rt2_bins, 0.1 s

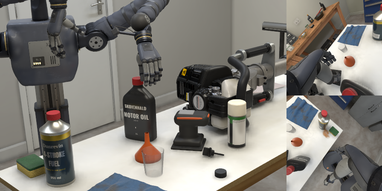R 416 110 400, -27 50 -83, 45 -69 -56, 96, tips 15 -12 123, 21 106 124, 4 106 125, -13 107 122, -28 104 102. L 520 355 263, -1 -5 -100, -100 -10 1, 47, tips 15 -16 124, 21 -78 125, 4 -78 126, -12 -78 122, -27 -80 109. Camera 2167 42 740, -94 17 -30, 20 98 -5

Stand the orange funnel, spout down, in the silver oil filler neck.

0 127 131 127 132 135 116 0 128 128 128 128 128 128 128 128 128 128 128 128 128 128 128 136 127 119 128 128 128 130 128 128 128 128 128 128 128 128 128 128 128 128 128 128 128
